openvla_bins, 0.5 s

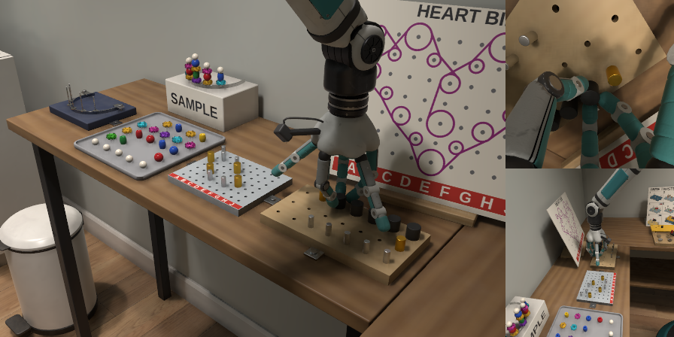R 144 44 851, 1 88 47, 75 -32 59, 18, tips 0 -16 147, 112 -37 130, 10 14 147, -10 14 147, -111 -36 131. Base. Camera 1280, -1 -88 -47

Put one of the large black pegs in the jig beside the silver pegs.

124 105 119 128 128 128 5 128 128 128 121 130 133 128 128 128 128 128 128 131 128 131 128 128 128
